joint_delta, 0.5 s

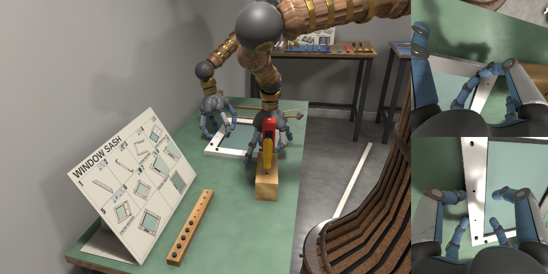R joints 20 78 -114 70 99 -70 -80, 696 -76 30, -23 3 -97, -60 78 17, 84, tips 0 -52 179, 52 0 179, 0 52 179, -52 0 179. L joints 26 86 -129 116 68 -59 61, 476 67 28, -3 2 -100, -80 60 4, 7, tips 0 12 162, 130 0 169, 0 -14 162, -130 0 169. Torso joints 467. Base. Camera 442 1147 653, 23 -86 -46, -97 -23 -6

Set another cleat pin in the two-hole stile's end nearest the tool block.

R500500500500500500500499t500501499i499500500m500499500r500500500 L499497498497498501500493t500498499i497500502m499504498r503500503
